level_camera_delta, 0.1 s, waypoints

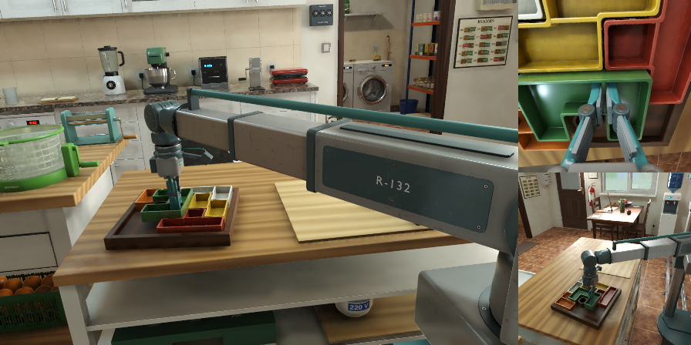R -234 393 919, 1 100 0, -2 0 -100, 3. Base. Camera 453, -2 33 94, 100 5 0

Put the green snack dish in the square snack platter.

R500509500500500500497 B500500500
